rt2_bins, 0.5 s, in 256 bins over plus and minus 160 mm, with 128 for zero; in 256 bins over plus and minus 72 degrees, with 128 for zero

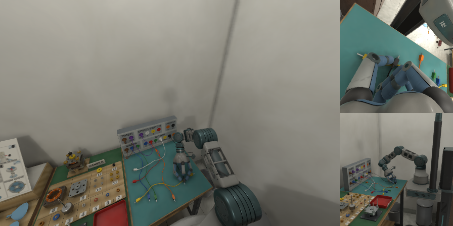R 371 -125 20, -66 21 -72, 30 95 0, 21, tips 0 -23 158, -23 0 94, 0 18 157, 17 0 122. Base. Camera 23 126 761, 78 -35 -51, -41 -91 0

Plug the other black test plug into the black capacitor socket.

0 128 128 128 128 128 128 255 128 133 128 128 128 128 128 120 127 128 128 128 128 128 128
